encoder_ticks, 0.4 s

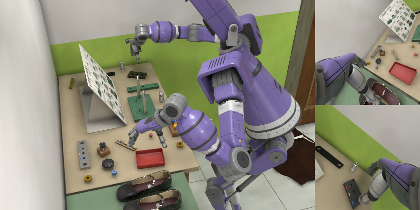R joints 95 42 -61 80 34 -96 82, 633 -328 126, 0 1 -100, 57 -82 -1, 70, tips 15 4 124, 24 90 125, 6 89 125, -10 40 66. L joints -1 54 69 131 79 -98 7, 312 440 227, 0 0 -100, -100 0 0, 96, tips 15 12 123, 21 -106 124, 4 -106 125, -13 -107 122. Torso joints 406. Base. Camera -36 1410 1155, 24 -77 -59, -96 -28 -3
3126,2524,1360,2961,2431,955,2982,70,15,4,124,24,90,125,6,89,125,-10,40,66,2039,2657,2835,3543,2943,927,2123,96,15,12,123,21,-106,124,4,-106,125,-13,-107,122,406,0,0,2048

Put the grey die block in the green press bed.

3119,2446,1364,2853,2381,880,3123,71,15,4,124,24,89,125,6,89,125,-10,39,67,2039,2657,2835,3543,2944,927,2123,96,15,12,123,21,-106,124,4,-106,125,-13,-107,122,406,0,0,2048
